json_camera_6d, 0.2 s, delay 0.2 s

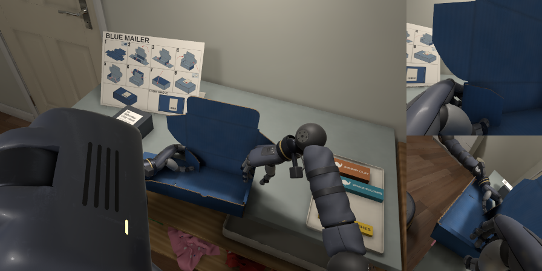R 158 131 884, -1 72 70, -95 -23 22, 28, tips 15 30 124, 21 77 128, 4 68 127, -13 65 122, -28 67 109. L -41 93 1035, 83 35 43, -25 93 -28, 32, tips 25 -27 123, 20 -76 125, 4 -72 126, -12 -71 122, -27 -73 109. Base. Camera 1601, 1 -72 -69
{"right": {"position": [0.158, 0.131, 0.884], "rotation": [-0.314, 0.658, -0.684, -0.949, -0.228, 0.216], "gripper": 0.028, "thumb": [0.015, 0.030, 0.124], "index": [0.021, 0.077, 0.128], "middle": [0.004, 0.068, 0.127], "ring": [-0.013, 0.065, 0.122], "little": [-0.028, 0.067, 0.109]}, "left": {"position": [-0.041, 0.093, 1.035], "rotation": [0.497, -0.124, -0.859, -0.246, 0.929, -0.276], "gripper": 0.032, "thumb": [0.025, -0.027, 0.123], "index": [0.020, -0.076, 0.125], "middle": [0.004, -0.072, 0.126], "ring": [-0.012, -0.071, 0.122], "little": [-0.027, -0.073, 0.109]}, "base": [0.000, 0.000, 0.000]}

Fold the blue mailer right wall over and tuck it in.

{"right": {"position": [0.155, 0.143, 0.894], "rotation": [-0.312, 0.655, -0.688, -0.950, -0.222, 0.220], "gripper": 0.023, "thumb": [0.015, 0.029, 0.124], "index": [0.021, 0.066, 0.126], "middle": [0.004, 0.066, 0.126], "ring": [-0.013, 0.065, 0.121], "little": [-0.028, 0.067, 0.109]}, "left": {"position": [-0.039, 0.104, 1.043], "rotation": [0.508, -0.117, -0.853, -0.260, 0.924, -0.282], "gripper": 0.041, "thumb": [0.015, -0.018, 0.124], "index": [0.021, -0.075, 0.125], "middle": [0.005, -0.072, 0.126], "ring": [-0.013, -0.069, 0.122], "little": [-0.028, -0.072, 0.109]}, "base": [0.000, 0.000, 0.000]}
